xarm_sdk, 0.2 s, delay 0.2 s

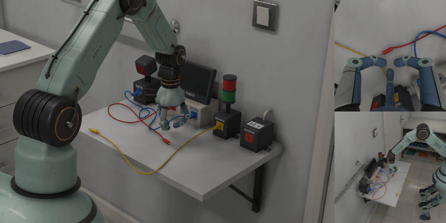R 515 -25 833, 0 -1 -100, 100 7 -1, 19, tips 0 -18 133, 15 9 133, -15 8 133. Base. Camera -916 -806 1666, 79 44 -43, 49 -87 1
arm.set_servo_cartesian([515.0, -25.4, 833.3, -179.7, 0.4, 93.8])
arm.set_gripper_position(114)
arm.move_thumb(0.0, -17.6, 132.5)
arm.move_index(15.1, 8.8, 132.7)
arm.move_middle(-15.4, 8.5, 132.8)
base.move(0.0, 0.0, 0.0)

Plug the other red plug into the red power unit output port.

arm.set_servo_cartesian([514.1, -21.9, 824.9, -179.6, 0.0, 94.1])
arm.set_gripper_position(116)
arm.move_thumb(0.0, -17.5, 132.5)
arm.move_index(15.0, 8.6, 132.8)
arm.move_middle(-15.6, 8.8, 132.9)
